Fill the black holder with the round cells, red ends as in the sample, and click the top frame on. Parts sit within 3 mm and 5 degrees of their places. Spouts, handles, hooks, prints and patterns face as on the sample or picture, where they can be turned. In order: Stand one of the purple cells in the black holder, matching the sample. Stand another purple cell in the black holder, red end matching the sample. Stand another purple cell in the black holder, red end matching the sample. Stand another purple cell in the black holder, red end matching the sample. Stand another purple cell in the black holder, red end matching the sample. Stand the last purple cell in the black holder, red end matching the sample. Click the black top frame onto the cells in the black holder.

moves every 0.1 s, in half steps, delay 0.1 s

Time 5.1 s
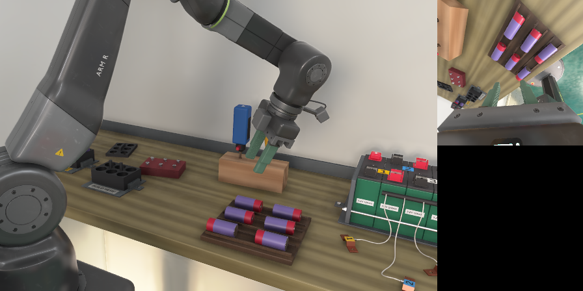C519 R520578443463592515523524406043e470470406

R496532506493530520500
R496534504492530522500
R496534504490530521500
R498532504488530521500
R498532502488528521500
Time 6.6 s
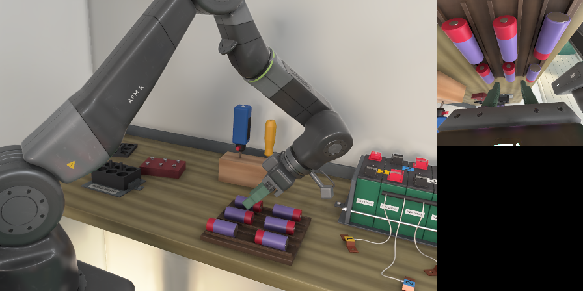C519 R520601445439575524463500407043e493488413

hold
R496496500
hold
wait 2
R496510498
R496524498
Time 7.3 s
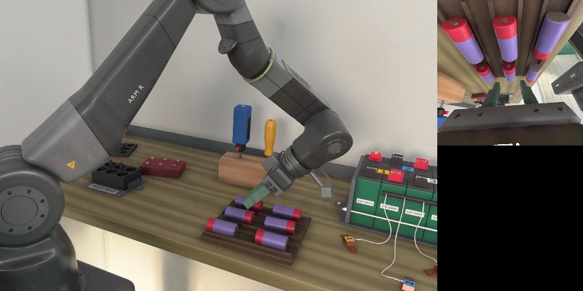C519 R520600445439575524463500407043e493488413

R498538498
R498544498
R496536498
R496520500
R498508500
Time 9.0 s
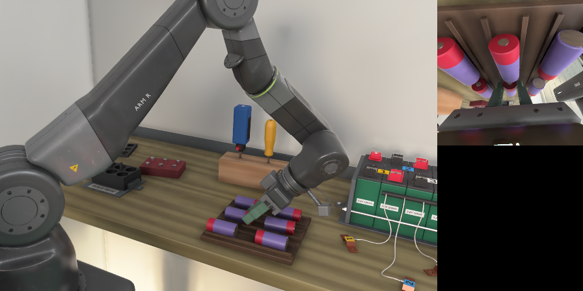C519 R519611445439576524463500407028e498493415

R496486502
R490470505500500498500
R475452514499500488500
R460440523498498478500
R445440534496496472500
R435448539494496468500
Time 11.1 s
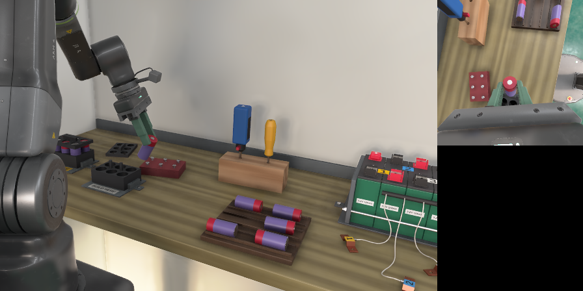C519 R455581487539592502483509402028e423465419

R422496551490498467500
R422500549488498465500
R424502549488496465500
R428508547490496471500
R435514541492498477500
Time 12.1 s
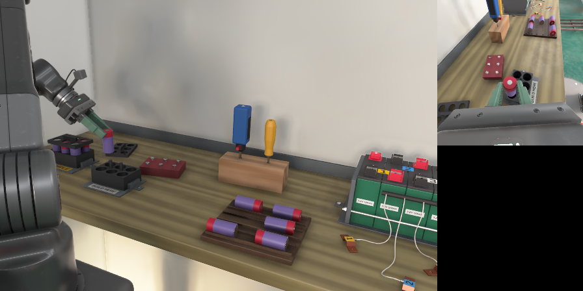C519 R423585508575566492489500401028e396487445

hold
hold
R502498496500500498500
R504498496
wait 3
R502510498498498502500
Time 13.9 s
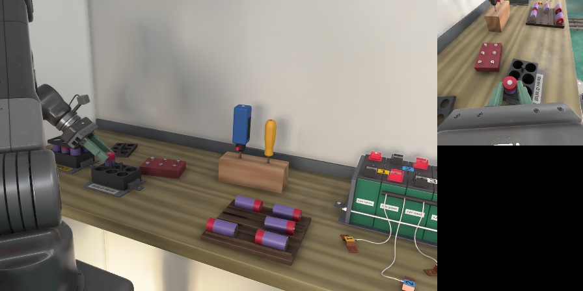C519 R424602508575566492491498400028e393496453

hold
hold
hold
hold
R500484498
R504468494
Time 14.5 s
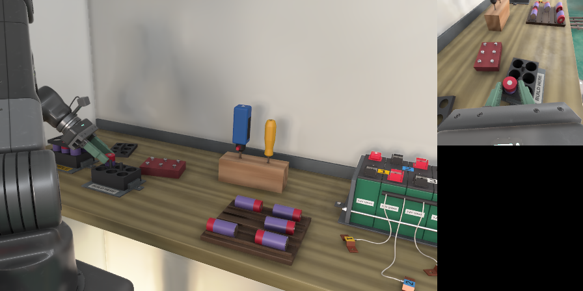C519 R424603508575566492491499400034e393496453

R527452484500500502500
R554446472500502504508
R579456462502506506500
R591470454504508506500
R598480453504508506500
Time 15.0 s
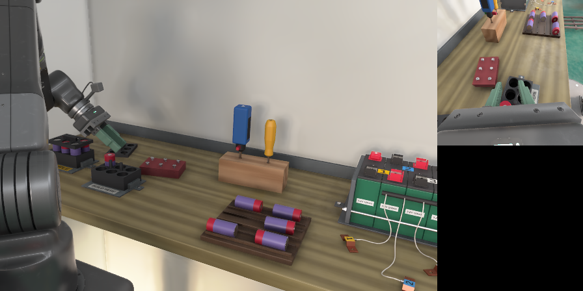C519 R437592502572568491489499401034e401486446

R600486451504508506500
R600490451504508506500
R600492451501508508500
R600494451501508508500
R600496451504510506500
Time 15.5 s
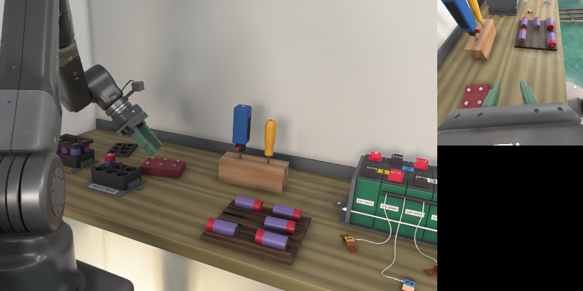C519 R464589489567574488481500402042e418477439

R600496451504510506500
R598498451502508506500
R598500451502508506500
R600502451502508506500
R600504451504508506500
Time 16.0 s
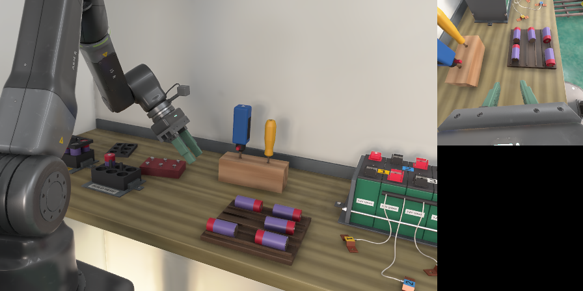C519 R491589477560578484473501404042e434473433

R598506451504510506500
R598508451502510506500
R598510453502508506500
R598514453502508506500
R596518453500510506500
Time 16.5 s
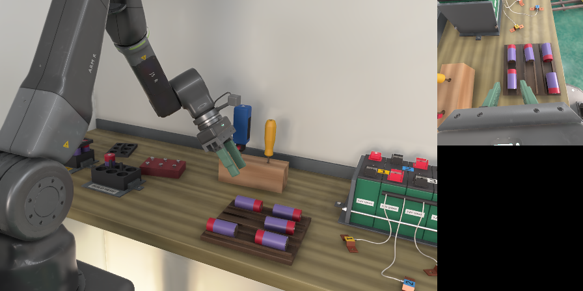C519 R518591464554582481465501406042e450473429

R591526454500508504500
R581530460502506502500
R552532472502504502500
R525526486
R508514495
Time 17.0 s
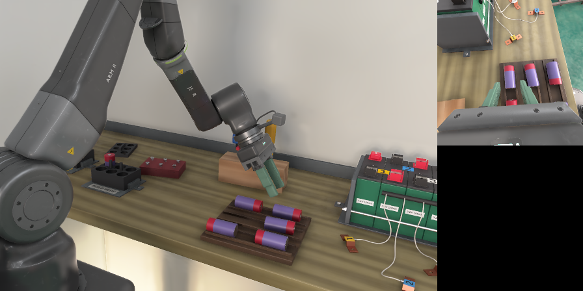C519 R538599454549585478459500409042e466478428

hold
hold
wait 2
R498498500
R496498502
hold
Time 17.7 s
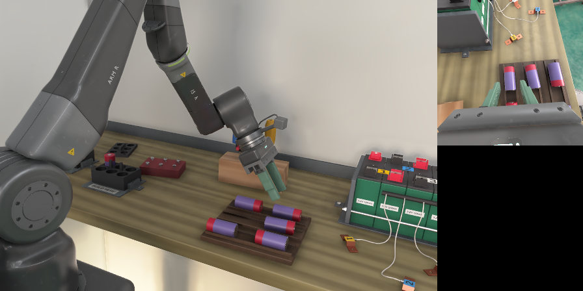C519 R538601454549584478459500409042e468480429

hold
hold
R498512498500500498500
R498524498
R500538498
R500544498
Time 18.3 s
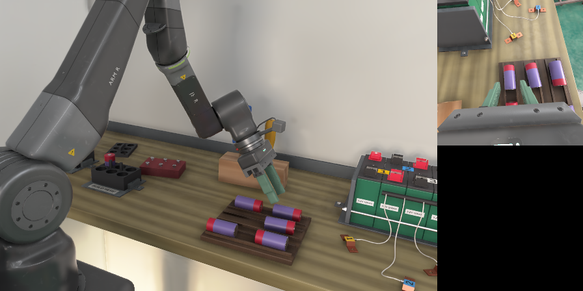C519 R538603454550584478459500409042e469481431

R498536498
R498520498
R498508500
hold
hold
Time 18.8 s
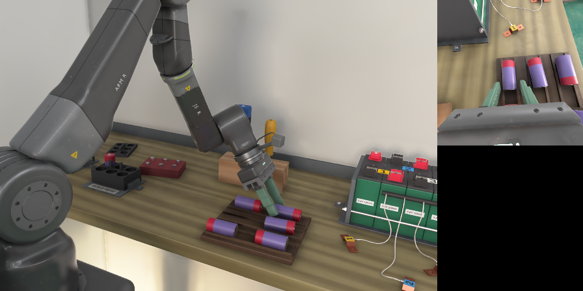C519 R538611454550584478459500409042e472485434

R498498498498500500460
R498498498498500500460
R498498500500500500460
hold
hold
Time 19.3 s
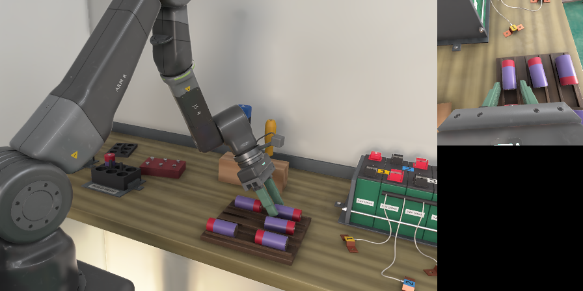C519 R538611454550584477459499409042e472486435

R498500498500500498471
hold
hold
hold
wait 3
R496486500
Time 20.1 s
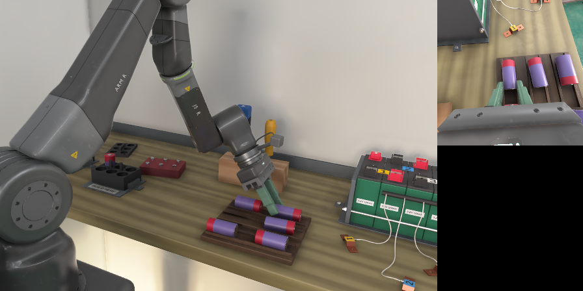C519 R538611454550583477459500409029e472486435

R490470503502500502500
R473450510509502509500
R455438519517504515500
R440438528523506522500
R429446533526508524500
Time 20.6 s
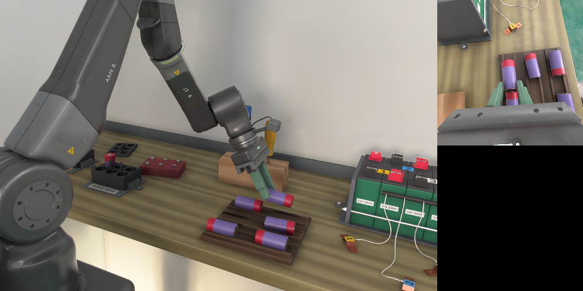C519 R531600457543589484457505410029e465478429

R425456535526508526500
R421462537526506526500
R419466538526508528500
R417468538526508528500
R417472538526508528500
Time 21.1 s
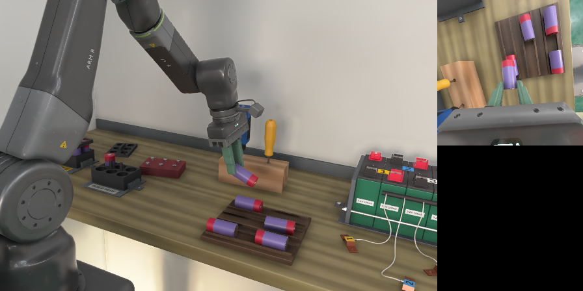C519 R511590467520598505449515416029e453469419

R417476538524508530500
R417478538524508530500
R417478538524508530500
R415480538524506530500
R415482538524506532500
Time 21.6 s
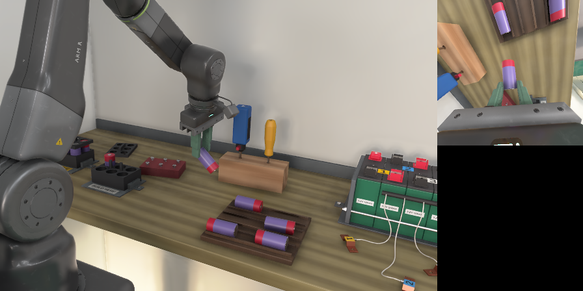C519 R488584478495596527438518423029e446464412

R415486538522508532500
R415486538522508532500
R413488538522506532500
R415490538520506531500
R415492538520506533500
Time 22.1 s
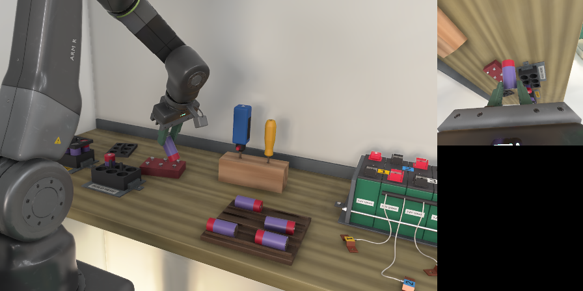C519 R465580488471584547429514431029e443463409

R413494538520506533500
R413498540520504533500
R415502538520504533500
R417510536518504531500
R423514535514502525500
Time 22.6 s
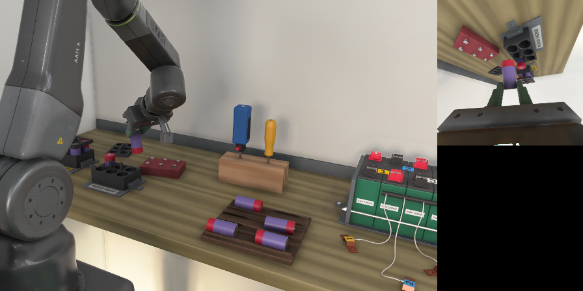C519 R443580499452562562423504436029e444465415

R446520524509502517500
R469522512
R488516503
R496506498
hold
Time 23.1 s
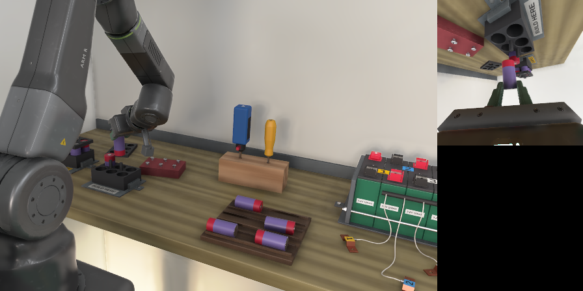C519 R432584504447554565422500437029e445469424

hold
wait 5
R502510498
R502522498500500502500
R502534498
R500538498500502502500
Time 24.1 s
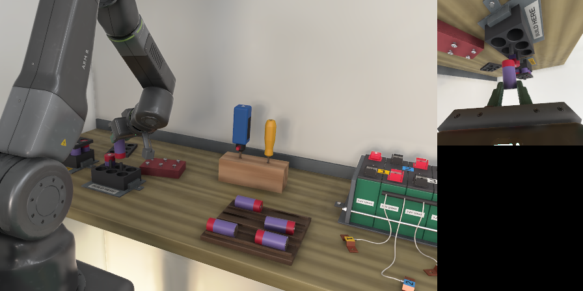C519 R433587504447554565422499437029e446471426

R500536498
R500532496
R500534496
R500542498
R500532500
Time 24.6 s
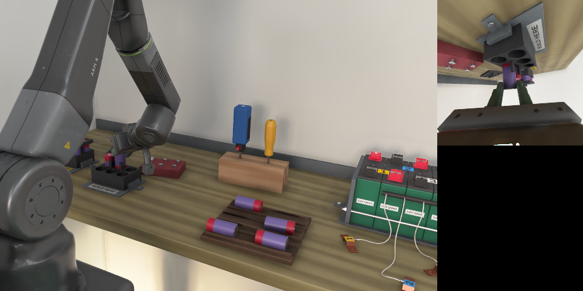C519 R433597504447553566422498438029e451477435

R500520498500500498510
R500508498500500498506
hold
hold
hold
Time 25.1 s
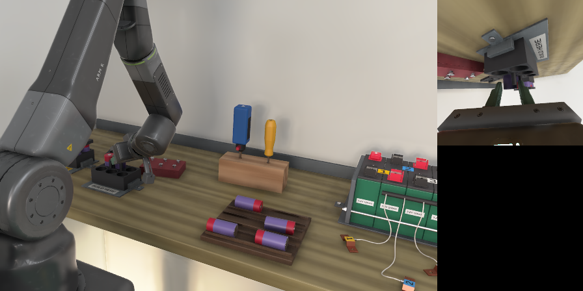C519 R433602504447554565422499438039e453480439

hold
hold
hold
R500484498
R504466496
R523450486498498498500
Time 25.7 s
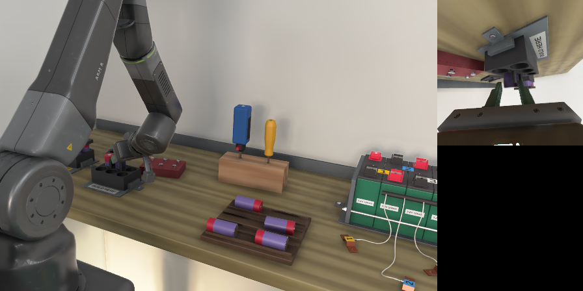C519 R433600504447554565422499438035e452480438

R550446473498494496508
R577454461496490494500
R591470454495488492500
R600482453493486491500
R600488451493486489500
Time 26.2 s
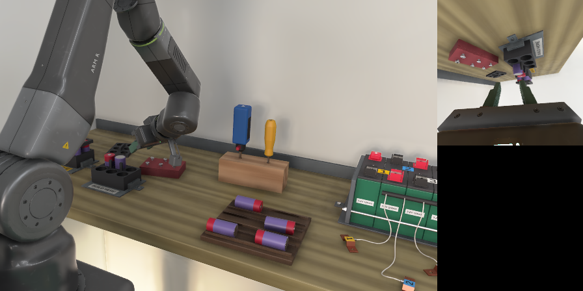C519 R451589495445559559427501432043e454472425

R600494451495486490500
R600496451495486492500
R602500451495484492500
R602502451495484492500
R600504451495484492500
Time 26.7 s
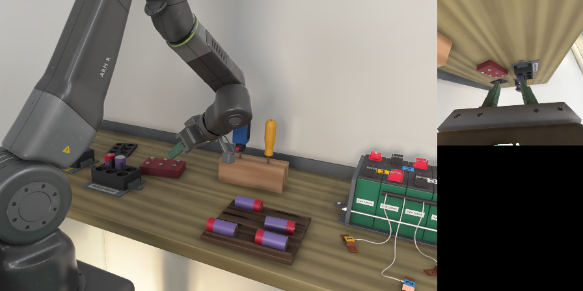C519 R478588482443566548437502422043e465473419

R600506451495484492500
R600510451494484494500
R600514451492484493500
R598518451494484494500
R596522453494484494500
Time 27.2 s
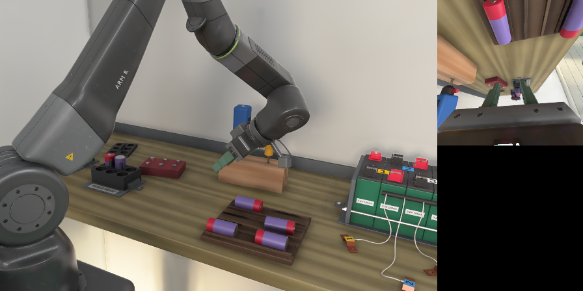C519 R506590469441572536449501414043e479480418

R591530456494484496500
R579536461496486496500
R552536474
R523528486500498498500
R506516494
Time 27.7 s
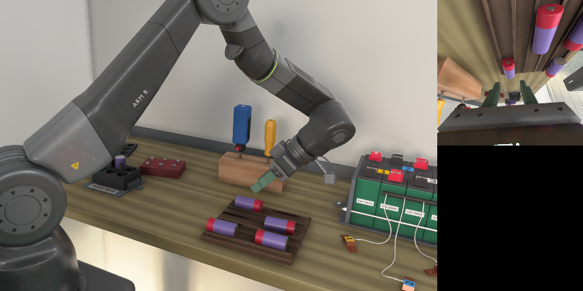C519 R526599459440575527459500409043e494492419

hold
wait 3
R496498500
R494498502
hold
hold
